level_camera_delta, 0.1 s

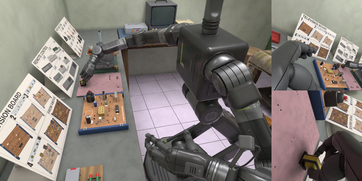R -361 652 990, -65 75 -10, 14 0 -99, 14, tips 15 25 125, 15 66 125, 6 44 67, -10 40 59, -21 40 54. L 90 404 324, -23 27 94, 97 7 22, 96, tips 15 12 123, 21 -106 124, 4 -106 125, -13 -107 122, -28 -104 102. Base. Camera 685, 0 60 80, 100 1 0

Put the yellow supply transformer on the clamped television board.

R500482500500501500486t501507498i501492498m500500498r500500499l500501499 L500500500500500500500t500500500i500500500m500500500 B500500500
